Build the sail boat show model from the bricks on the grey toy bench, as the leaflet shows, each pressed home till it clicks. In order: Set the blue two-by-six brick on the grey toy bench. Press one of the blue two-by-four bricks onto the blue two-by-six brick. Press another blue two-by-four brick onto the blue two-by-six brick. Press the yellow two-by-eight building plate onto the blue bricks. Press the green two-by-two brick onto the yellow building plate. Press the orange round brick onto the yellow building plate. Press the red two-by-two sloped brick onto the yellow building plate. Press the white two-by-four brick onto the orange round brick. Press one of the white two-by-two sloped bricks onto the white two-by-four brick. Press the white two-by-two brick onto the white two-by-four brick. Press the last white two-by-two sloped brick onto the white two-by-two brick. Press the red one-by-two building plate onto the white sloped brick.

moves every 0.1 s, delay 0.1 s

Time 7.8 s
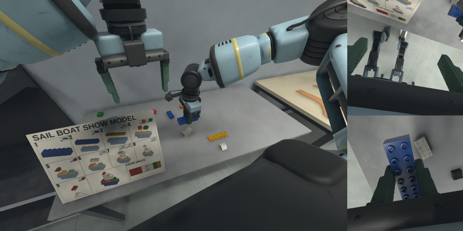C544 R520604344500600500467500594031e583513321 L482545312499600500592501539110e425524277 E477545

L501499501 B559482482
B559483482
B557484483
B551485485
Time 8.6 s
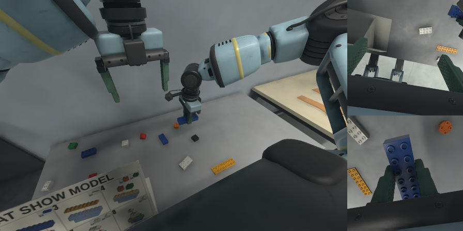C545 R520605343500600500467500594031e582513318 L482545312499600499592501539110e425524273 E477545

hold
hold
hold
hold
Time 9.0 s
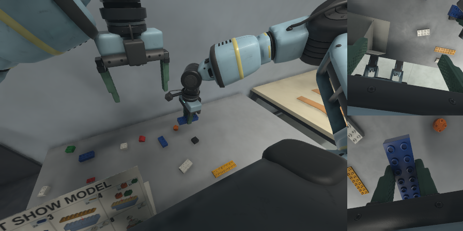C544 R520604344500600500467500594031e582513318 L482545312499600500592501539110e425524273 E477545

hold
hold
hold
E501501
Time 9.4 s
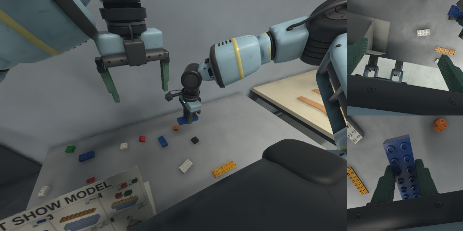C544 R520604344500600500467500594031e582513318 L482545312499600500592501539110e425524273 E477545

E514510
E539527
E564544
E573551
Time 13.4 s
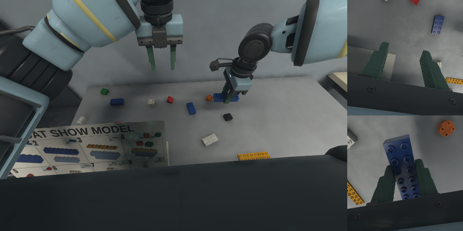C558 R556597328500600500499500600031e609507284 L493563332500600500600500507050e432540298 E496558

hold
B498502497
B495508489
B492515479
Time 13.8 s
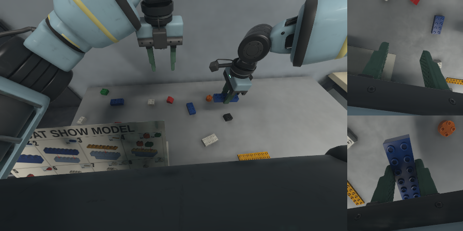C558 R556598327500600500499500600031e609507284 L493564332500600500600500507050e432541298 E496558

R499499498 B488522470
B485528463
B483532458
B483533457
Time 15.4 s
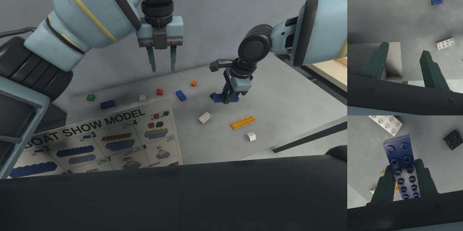C558 R557598327500600500499500600031e609507284 L494564332500600500600500507050e432541298 E496558

hold
Le495491499
Le491480498
Le491475497
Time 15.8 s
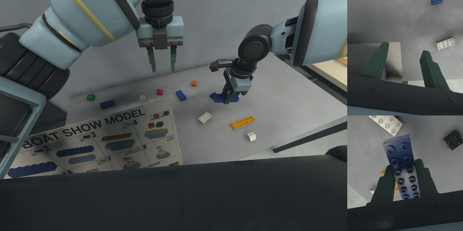C558 R557598327500600500499500600031e609507284 L494564332500600500600500507050e432539298 E496558

Le492473496
Le493471495
Re500500500 Le495473494
Le496473493
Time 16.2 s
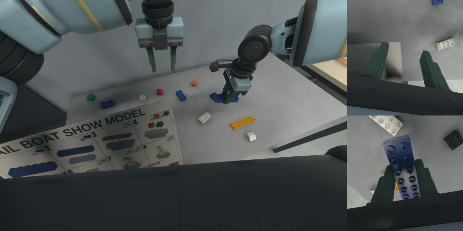C558 R556598327500600500499500600031e609507284 L493564332500600500600500507050e428528296 E496558

L500500500e500473493
Le500472491
Le503472491
Le504473490
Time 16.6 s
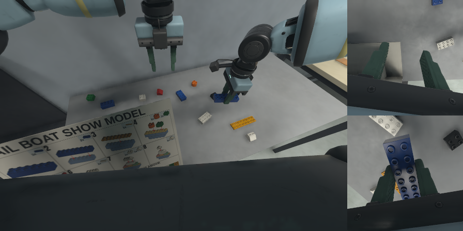C558 R557598327500600500499500600031e609507284 L493564332500600500600500507050e428515293 E496558

Le506475490
Le508475489
Le510476489
hold
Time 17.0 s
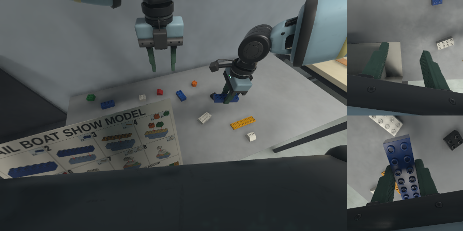C558 R557598327500600500499500600031e609507284 L494564332500600500600500507050e430504289 E496558

hold
hold
B500500502
L500500500 B502502511
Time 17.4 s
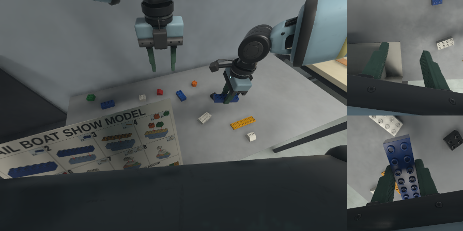C558 R557598327500600500499500600031e609507284 L494564332500600500600500507050e432501287 E496558

B504505526
B505508542
B507511555
B508513562
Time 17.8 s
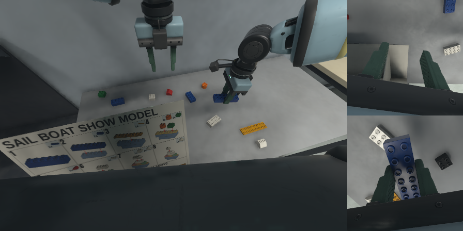C558 R556598327500600500499500600031e611507282 L493564332500600500600500507050e434501288 E496558

B508513565
B507512562
B506511553
B505508540
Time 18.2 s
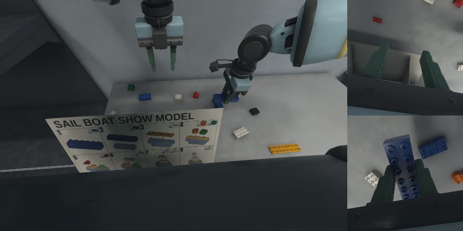C558 R557598327501600500499500600031e611507282 L494564332501600500600499507050e434501288 E496558

B503505525
hold
hold
R501505498500507500500e503506501 L498507503500507500500 B500500500
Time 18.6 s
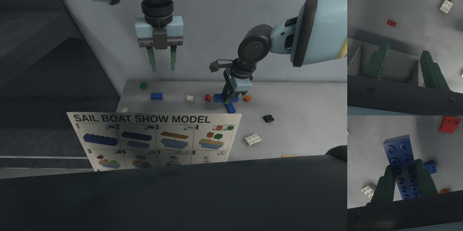C558 R557598327500600500499500600031e609507284 L494564332501600500600500507050e432501287 E496558

R501510498500516500500e506513503 L494516509500514500500
R500516498500525500500e509521504 L488524515500522500500
R500520497500533500500e509525505 L485529520501529500500
R502525495500539500500e506522505 L482534523500534500500
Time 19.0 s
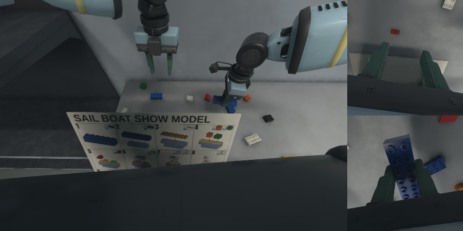C558 R557605326501600499535500594031e612515286 L489574338500600499597499475050e429509291 E496558

R502526495501542501500e504519504 L480535527501538500500
R501528495500543501500e504520504 L480539527501539500500
R501528497500543500500e500515505 L481541525501539501500
R501525499500540500500e496511506 L484543521501539501500
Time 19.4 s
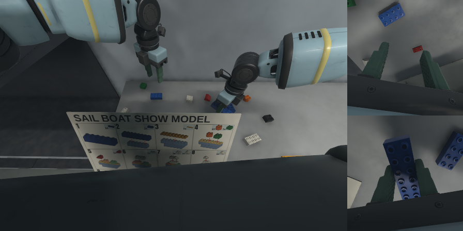C558 R557617324500600500584500554031e613523288 L481590349500600499567500426050e428523295 E496558

R500523498500533500500e497510505 L487545517501539500500
R500521499501519500500 L491541513501536500500
R500521500 L494537509501531500500
R500515500 L497529505501524500500
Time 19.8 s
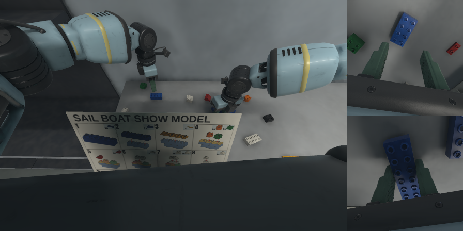C558 R557626324500600500597500525031e611527291 L476608355500600500519500402050e429536297 E496558

R500508500 L498521503501516500500
R500504500500500500500 L499512501501508500500e502505501
L499507501e503499501
L500503501500500500500e501500500
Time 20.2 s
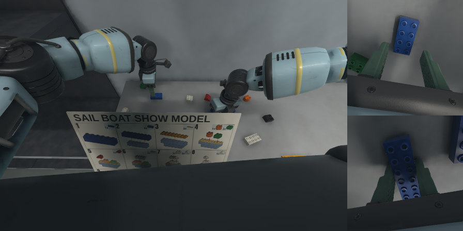C558 R557628324500600500597500525031e611528291 L476615356500600500504500400050e430540298 E496558

hold
hold
hold
hold
Le503495501
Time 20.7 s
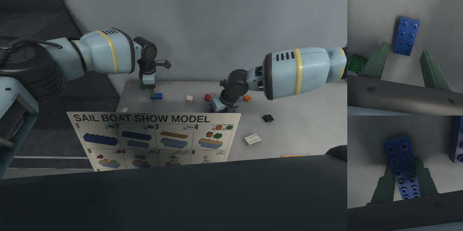C558 R557628324500600500597500524031e611528291 L476616356500600500504500400050e430540298 E496558

Le506489501
Le507486500
hold
Le503495500
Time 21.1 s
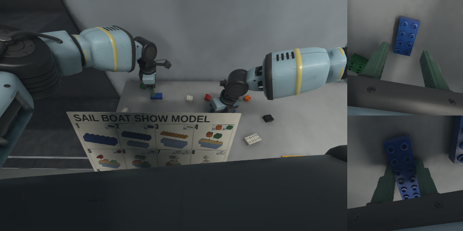C558 R557628324500600500597500524031e611528291 L476615356500600500504500400050e432536298 E496558

hold
L500499501
hold
hold
R500502500
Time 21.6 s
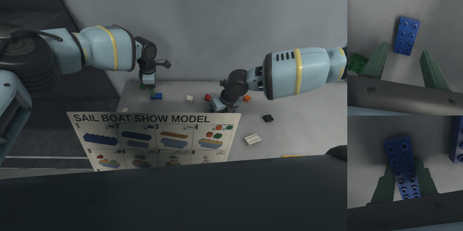C558 R557628324500600500597500524031e611528291 L476615356500600500504500400050e432535298 E496558

R500500500500500500519
hold
hold
hold
R500498500
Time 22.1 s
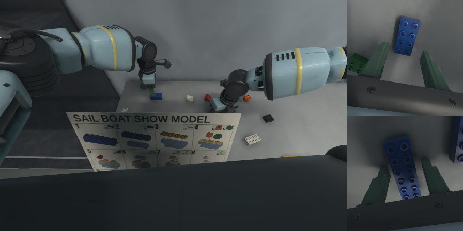C558 R557628324500600500597500524050e611528291 L476615356500600500504500400050e432535298 E496558

R500490500
R502480501
R512474507500502500500
R523473515500505500500
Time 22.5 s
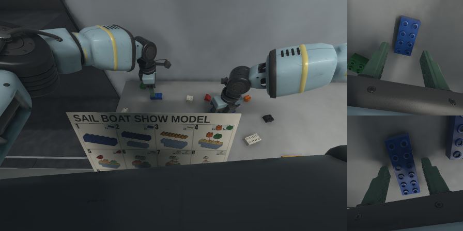C558 R558623324500600500597500524050e612526290 L476615356500600500504500400050e432535298 E496558

R531480521499506500500
R533489522499505500500
R527497518500504500500
R519502513500503500500
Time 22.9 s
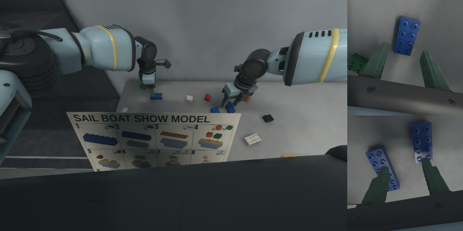C558 R570615332500600500599500517050e618523284 L476615356500600500504500400050e432535298 E496558

R510505507
R503505503
R500503500
hold
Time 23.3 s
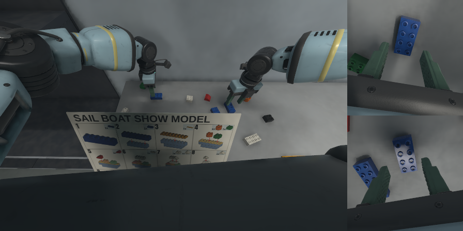C558 R575616336500600500599500514050e619525284 L476615356500600500504500400050e432535298 E496558

R500500500
hold
R500502501 L501502500
R501510502500501500500 L505510501500501501500
R502519504 L509518501
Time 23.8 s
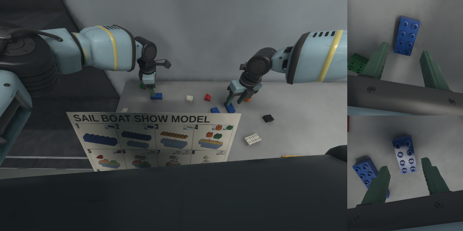C558 R575617336500600500599500514050e619525285 L476616356500600500504500400050e434536298 E496558

R502523504 L507523501
R500522502e498513505 L503523501
R499515500 L500516500
R500507500 L500508500
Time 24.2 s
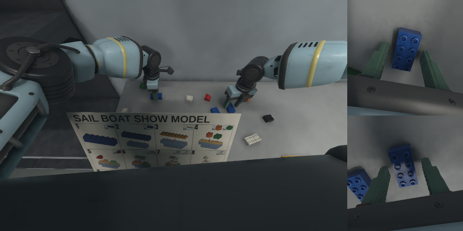C558 R576626337500600500599500513050e617530287 L478626357499600500503500400050e437543298 E496558

R500502500
hold
R500501500500500500460 L500500500500500500460
R500500500500501500460 L499500500500500500460
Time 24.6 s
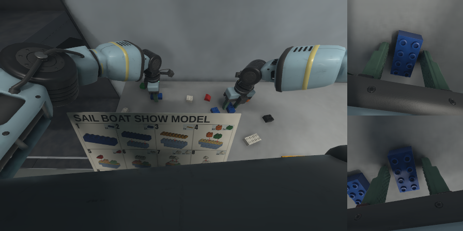C558 R576627337500600500599500513050e617531287 L478627357499600500503500400050e437543298 E496558

R500500500500500500460 L500500500500500500460
R500500500500500500468 L500500500500500500465
hold
hold
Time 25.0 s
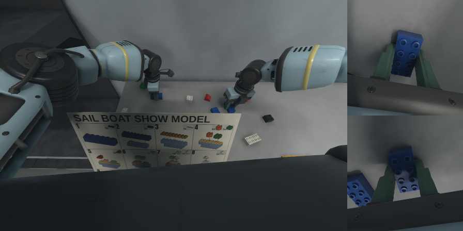C558 R576627337500600500599500513031e617531287 L478627357499600500503500400031e437543298 E496558

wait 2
R500491500
R499482498
R492477489500497500500
R485478479500494500500
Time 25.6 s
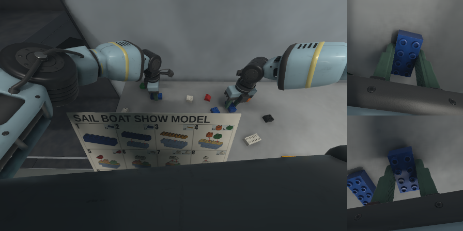C558 R575622336500600500599500513031e618527285 L478627357499600500503500400031e437543298 E496558

R481483474500493500500
R480491473500494500500
R484500479500496500500
R490506486500497500500
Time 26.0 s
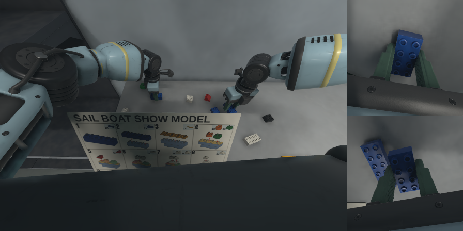C558 R567616325500600501597500523031e619523284 L478627357499600500503500400031e437543298 E496558

R496507493
R499505498
hold
hold
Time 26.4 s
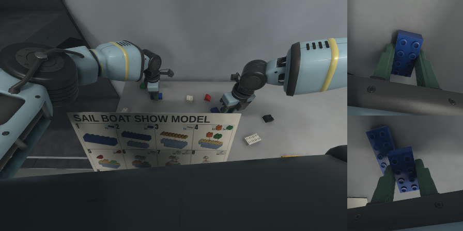C558 R565619323500600501597500525031e619523284 L478627357499600500503500400031e437543298 E496558

hold
R495502494
R489504488499500500500
R488504487
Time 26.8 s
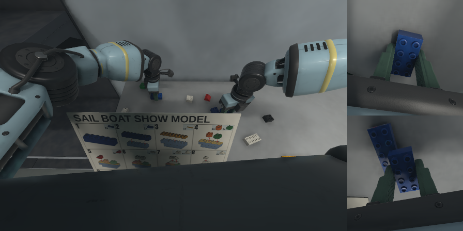C558 R563620320500600500597500525031e618523285 L478627357499600500503500400031e437543298 E496558

R490504488
R493503491
R496502495
hold
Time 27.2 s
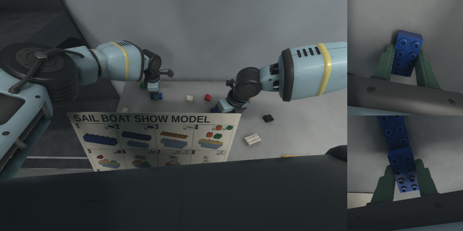C558 R560621316500600500597500525031e616523286 L478627357499600500503500400031e437543298 E496558

R500501500
hold
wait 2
R500502500e501503500
R500504500e500504501
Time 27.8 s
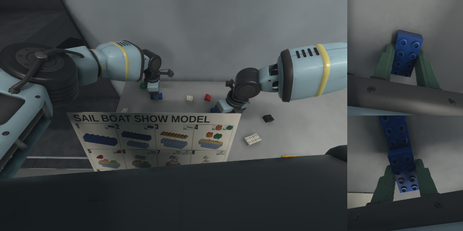C558 R559621316500600500597500525031e616524286 L478627357499600500503500400031e437543298 E496558

R500505500500501499500e499504502
R500506500
R500508500
R500510500
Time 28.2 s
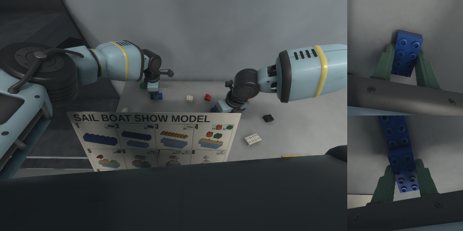C558 R559622316501600500597499524031e616524287 L478627357499600500503500400031e437543299 E496558

R500509500499500500500
R500507500
R500505500
R500502500
hold
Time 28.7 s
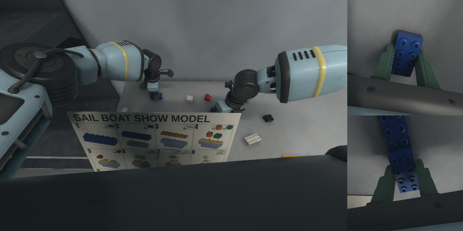C558 R559622316501600500597499524031e616525287 L478627357499600500503500400031e437543299 E496558

hold
hold
R500501500499500500519
R500499500 L500498500
R500490500 L500491500e500491500
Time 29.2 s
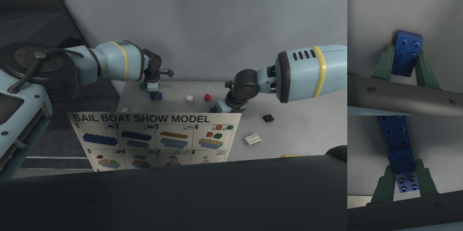C558 R559622316500600500597500524033e616525287 L478627357499600500503500400031e437543298 E496558

R501480499500498500500 L500482498
R507475495500487500500 L502478486
R514474490500475500500 L503480474
R521477484500466500500 L503485473
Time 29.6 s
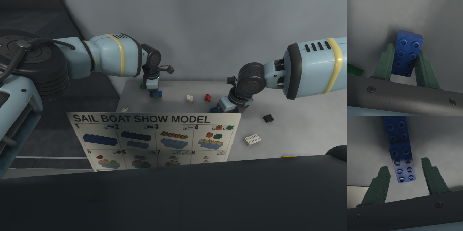C558 R561614315501600499593500537050e621520281 L479619352499600501503501400031e432534298 E496558

R528483479500461500500 L503491478e491482497
R532489477500459500500 L502496487
R533492476500458500500 L501498494
R533494476500458499500 L500499498
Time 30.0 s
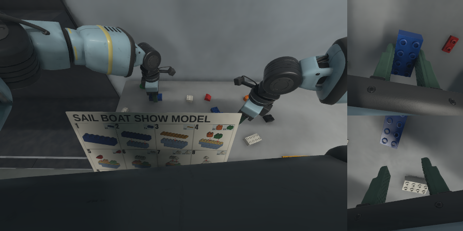C558 R573606305500600500556500583050e635522264 L479615344499600500503500400031e429528297 E496558

R533495476500459499500
R530496478499463499500
R526496481499468499500
R520496485499475499500
